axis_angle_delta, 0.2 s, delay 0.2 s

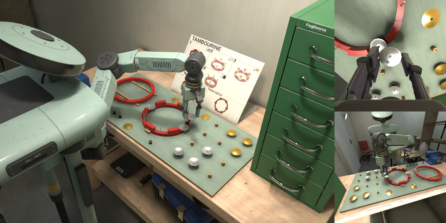R 664 -104 102, 0 -1 -100, 87 -49 0, 43. Base. Camera -160 -754 929, 57 55 -62, 70 -71 1

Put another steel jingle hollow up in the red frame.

position: 5.7 6.0 -0.4; rotation: 0.75 -0.66 0.09 0.5; gripper: 4.0
